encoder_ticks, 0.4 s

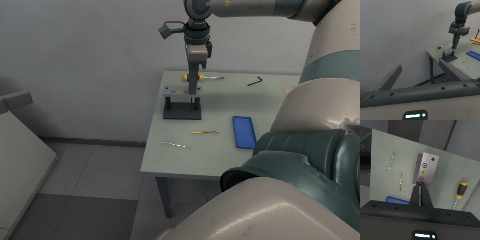R joints -47 108 58 128 -74 90 1, 430 -388 923, 0 0 -100, 79 -62 -1, 5. L joints 67 45 -40 132 -102 60 18, 552 46 1075, 43 -83 -37, -89 -45 -1, 128. Torso joints 562. Camera 113 -52 1285, 50 -44 -75, -66 -75 0
1515,3281,2709,3507,1205,3070,2059,5,2805,2558,1590,3549,886,2726,2254,128,562

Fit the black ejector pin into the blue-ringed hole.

1580,3300,2730,3473,1273,3124,2048,0,2805,2558,1590,3549,886,2726,2254,128,562
